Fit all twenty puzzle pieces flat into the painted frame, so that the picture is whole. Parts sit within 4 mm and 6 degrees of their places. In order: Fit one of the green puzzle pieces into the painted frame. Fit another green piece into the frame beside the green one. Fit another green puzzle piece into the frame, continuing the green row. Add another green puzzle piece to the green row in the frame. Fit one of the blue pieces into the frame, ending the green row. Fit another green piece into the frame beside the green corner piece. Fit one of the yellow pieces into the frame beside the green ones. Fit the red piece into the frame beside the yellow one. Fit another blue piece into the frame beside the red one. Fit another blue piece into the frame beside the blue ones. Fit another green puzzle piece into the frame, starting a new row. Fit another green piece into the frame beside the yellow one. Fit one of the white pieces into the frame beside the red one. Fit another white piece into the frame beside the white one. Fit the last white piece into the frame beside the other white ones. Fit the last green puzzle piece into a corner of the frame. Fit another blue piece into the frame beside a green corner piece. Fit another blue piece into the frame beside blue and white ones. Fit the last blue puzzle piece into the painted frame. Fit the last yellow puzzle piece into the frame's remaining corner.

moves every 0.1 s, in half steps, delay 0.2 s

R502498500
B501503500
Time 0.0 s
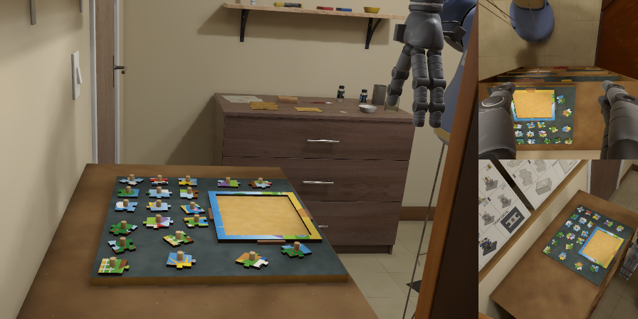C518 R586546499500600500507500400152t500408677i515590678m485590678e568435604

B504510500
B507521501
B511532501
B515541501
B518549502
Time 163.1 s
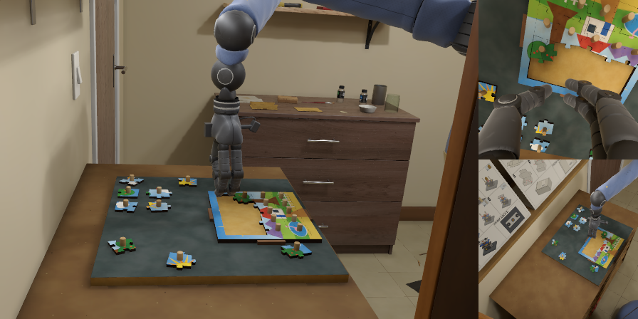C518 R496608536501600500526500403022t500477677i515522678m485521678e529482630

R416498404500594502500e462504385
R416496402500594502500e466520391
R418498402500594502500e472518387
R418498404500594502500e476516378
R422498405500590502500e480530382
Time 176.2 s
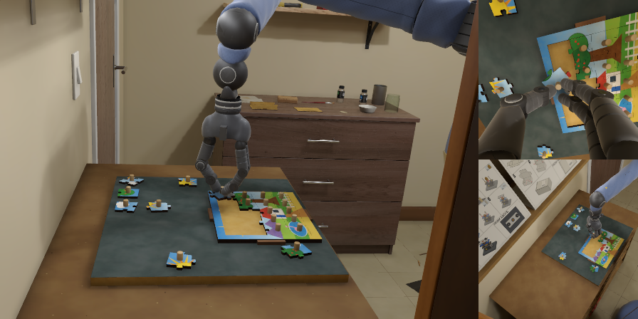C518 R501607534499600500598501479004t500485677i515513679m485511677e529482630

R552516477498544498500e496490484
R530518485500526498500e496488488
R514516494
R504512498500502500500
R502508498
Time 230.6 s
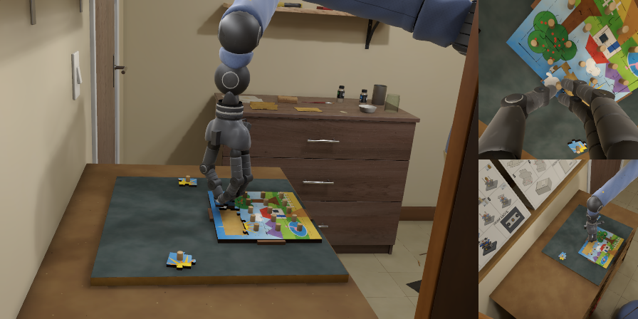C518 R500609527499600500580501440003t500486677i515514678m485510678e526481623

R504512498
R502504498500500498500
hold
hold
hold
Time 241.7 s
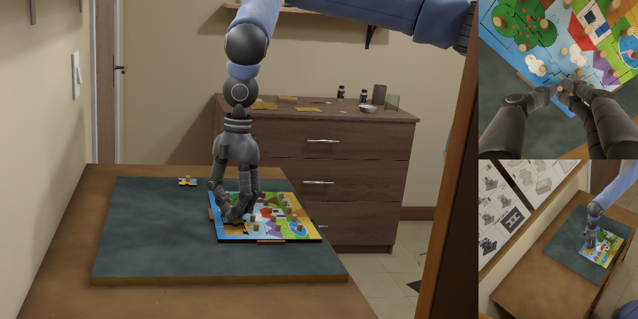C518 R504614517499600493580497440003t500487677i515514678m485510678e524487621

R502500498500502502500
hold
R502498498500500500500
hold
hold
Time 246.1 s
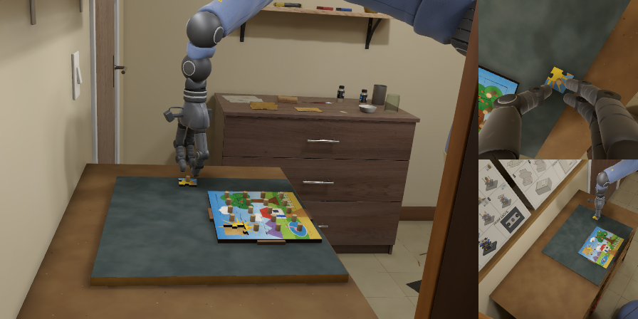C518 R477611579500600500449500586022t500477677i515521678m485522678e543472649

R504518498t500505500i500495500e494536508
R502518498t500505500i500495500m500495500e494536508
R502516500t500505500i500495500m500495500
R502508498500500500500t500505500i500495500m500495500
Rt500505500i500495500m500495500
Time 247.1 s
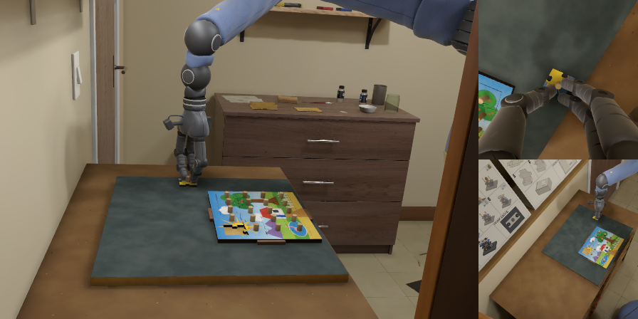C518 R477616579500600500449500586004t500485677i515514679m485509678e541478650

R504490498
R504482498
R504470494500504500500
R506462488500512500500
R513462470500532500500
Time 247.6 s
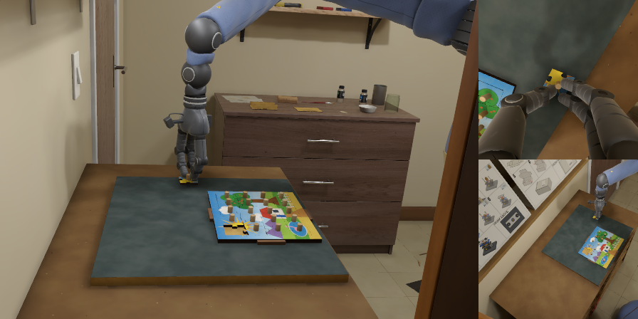C518 R477614579500600500449500586004t500486677i515513679m485511678e542478650

R521466452500552500500e490486478
R527476435500568500500e481492468
R529486427500578498500e477506468
R531496425500582498500e473520468
R529498427500582500500e473522468
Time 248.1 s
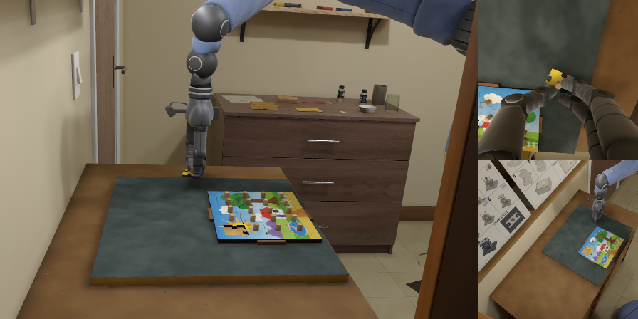C518 R481607568500600500490500599004t500486677i515513679m485511678e541474647

R529496425500582500500e473522468
R531498425500582498500e471526465
R529496427500580498500e473522464
R527498427500582500500e473522462
R527498425500584500500e473522460
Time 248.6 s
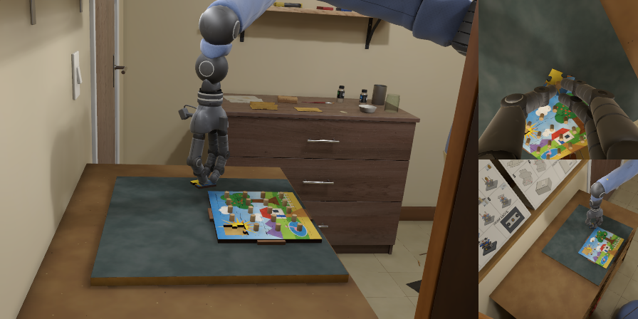C518 R489606549500600500561499580003t500486677i515513679m485511678e534478638

R527498427500584500500e473524458
R527498427500584500500e475524460
R527496427500584500500e475524456
R527498429500586498500e475526452
R525496430500586500500e477524454
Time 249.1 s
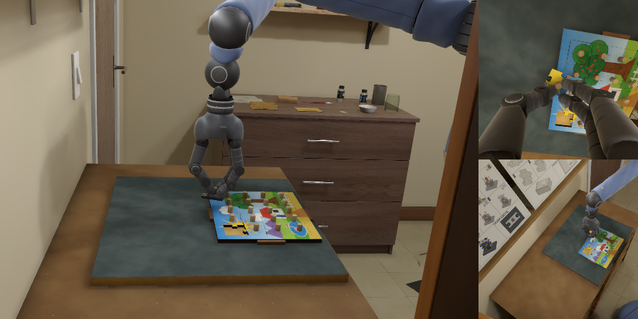C518 R495607530500600500599500515003t500486677i515513679m485511678e527483627

R527498431500584500500e479524456
R529502431500584500500e479524456
R527504431500584500500e479528452
R525512442500574500500e483516456
R519516458500554500500e489498462
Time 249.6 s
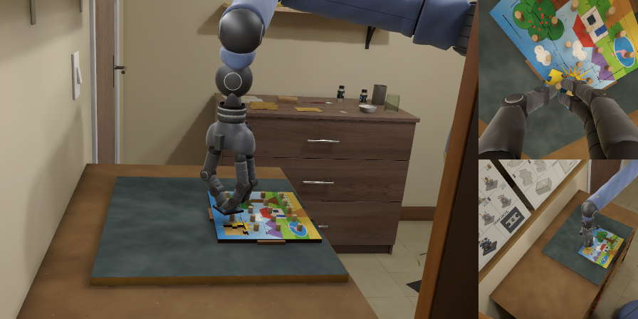C518 R502607512500600500581500441003t500486677i515513679m485511678e521488614

R512516476500532500500e493488470
R506516488498514500500e498488484
R502512498e500494494
R502508500
R502502498500500500500
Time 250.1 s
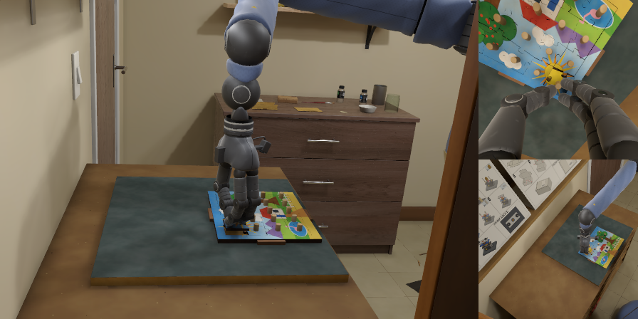C518 R505612504500600500555500417003t500486677i515513679m485511678e518487604

hold
hold
hold
hold
R504496498500502500500
R504498498500506500500
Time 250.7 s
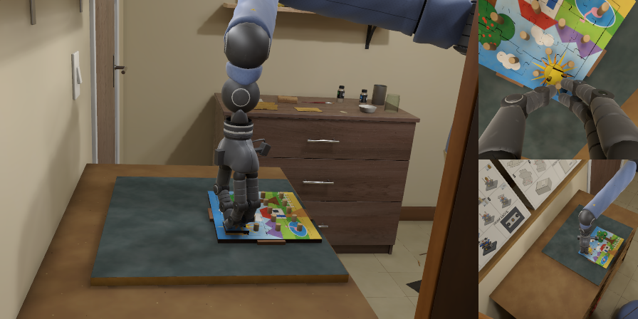C518 R505613504500600500555500417003t500486677i515513679m485511678e518487603

hold
R502500498500504500500
hold
hold
R502502498
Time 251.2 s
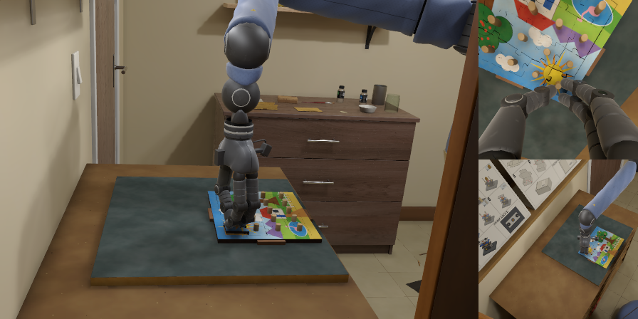C518 R505613504501600500552499415003t500486677i515513679m485511678e518488604

R502506498
R502508498
R502506498
R504504498
R504502498
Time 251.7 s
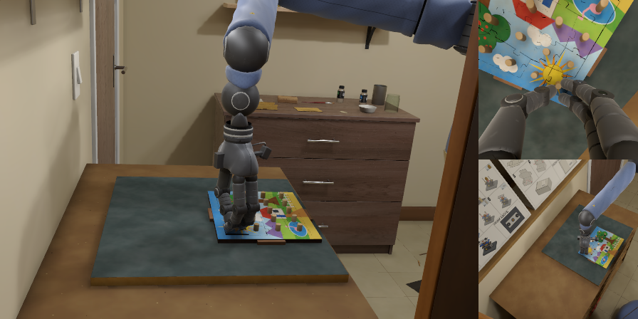C518 R505614504501600500552499415003t500486677i515513679m485511678e518489603

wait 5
R502500498
hold
hold
Rt500501500i500498499
R502500498i500499500
Rt500499500i500501500m500501500
Rt500497500i500502500m500503500
R502498498t500496500i500504500m500504500
R502494498t500495500i500505500m500505500
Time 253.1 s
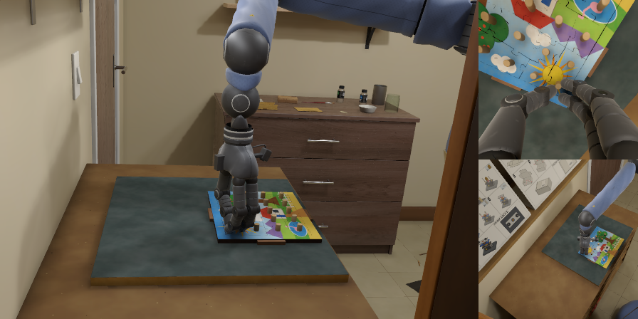C518 R505615504501600500552499415004t500486677i515514679m485511678e518490603

R502484498t500487500i500513500m500512500
R504470500t500481500i500518499m500519500
R506450502t500478500i500521499m500523500e510454506
R510432510t500485500e518420504
R525414528e529412529
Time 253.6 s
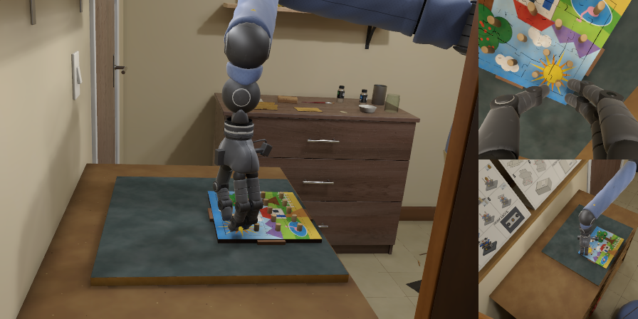C518 R506611504501600500552499415036t500469677i515529678m485527678e518488604

R539402549i500503500
R555398573
R564400587
R562410583e558448591
R551424567e553450571
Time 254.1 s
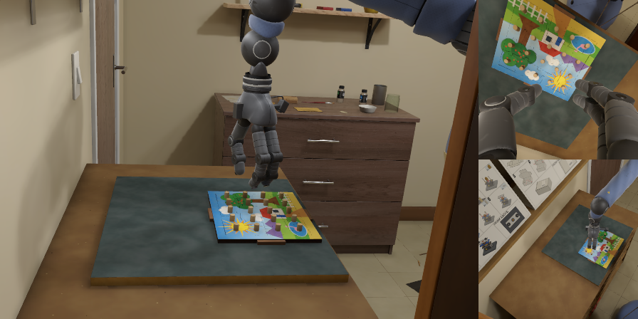C518 R515588517500600499552499415060t500458677i515540678m485540678e527468615

R535444539e543450541
R518464518e530452515
R508482506e518468502
Re506492502
hold
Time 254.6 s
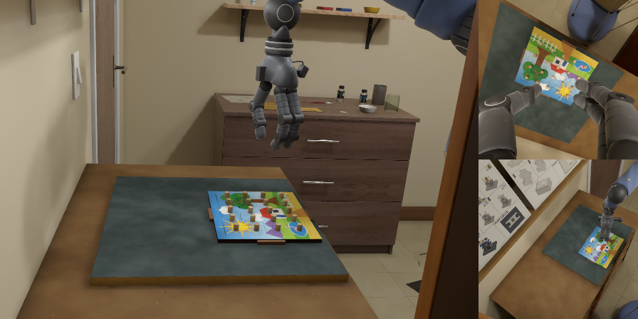C518 R524572530500600499552499415060t500458677i515540678m485540678e539454631

hold
hold
hold
hold
hold
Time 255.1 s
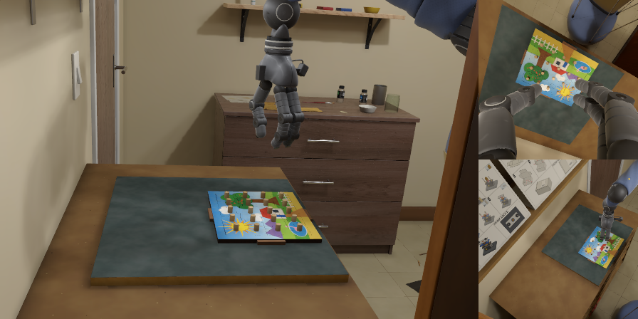C518 R524573530501600500552499415060t500458677i515540678m485540678e540452631

hold
hold
hold
hold
hold
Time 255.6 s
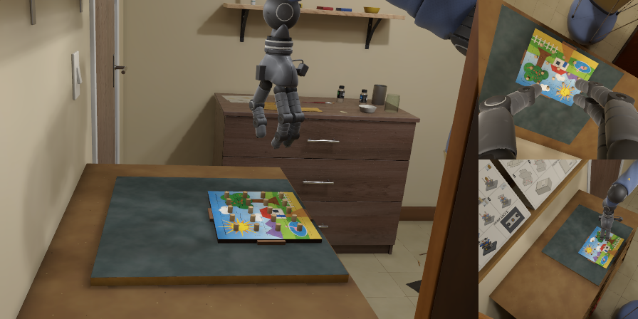C518 R524573530501600500552499415060t500458677i515540678m485540678e540452631

hold
hold
hold
hold
hold
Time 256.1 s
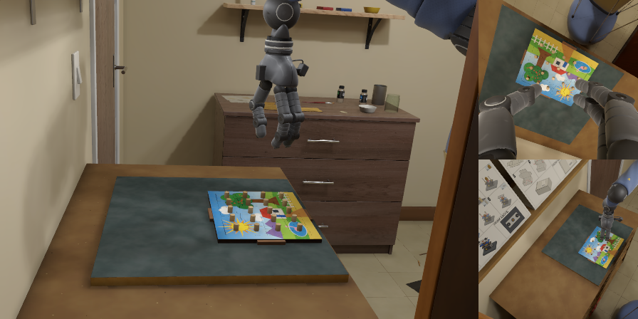C518 R524573530501600500552499415060t500458677i515540678m485540678e540452631

done
